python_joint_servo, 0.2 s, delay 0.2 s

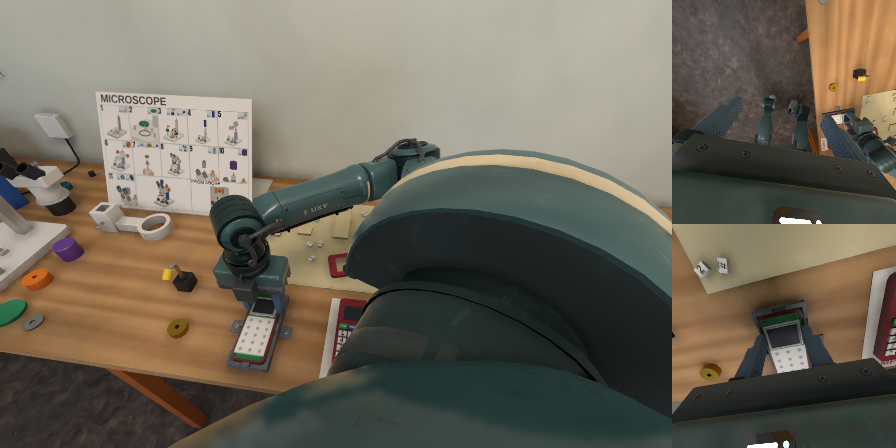R joints 51 60 -68 127 -112 91 127, 343 -231 817, 0 0 -100, -90 -43 0, 49. L joints 121 24 -98 83 -63 98 -122, 471 96 1120, 0 0 -100, 0 -100 0, 110. Torso joints 353. Base. Head -57 43. Camera 74 -69 1286, 40 -61 -68, -84 -55 0
right.servo_j([0.893, 1.049, -1.183, 2.209, -1.957, 1.592, 2.215])
right.gripper.move(0.049)
left.servo_j([2.114, 0.423, -1.718, 1.442, -1.092, 1.716, -2.124])
left.gripper.move(0.110)
torso.move(0.353)
base.move(0.000, 0.000, 0.000)
head.move(-0.994, 0.751)

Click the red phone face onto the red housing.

right.servo_j([0.910, 1.084, -1.169, 2.235, -1.924, 1.600, 2.136])
head.move(-0.992, 0.750)
